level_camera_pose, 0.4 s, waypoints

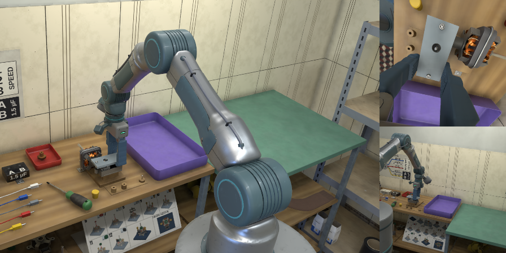R -167 854 1276, 0 100 0, -60 0 80, 49. Camera 930, 6 48 87, 99 -12 0
R458714569500600500440500580049

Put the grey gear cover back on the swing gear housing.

R459715569500600500439500579039
